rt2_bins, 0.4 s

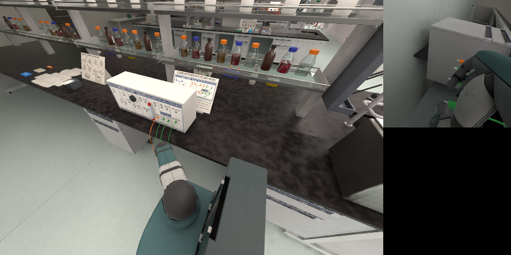R 347 -304 469, 7 -83 -55, 100 8 0, 15, tips 17 26 106, 17 68 108, 7 44 74. Base. Head -66 46. Camera -27 99 1550, 29 -64 -72, -91 -41 0

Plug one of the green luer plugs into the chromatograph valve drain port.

0 134 121 133 127 126 127 214 128 128 128 128 128 128 128 128 128 128 128 128 128 128
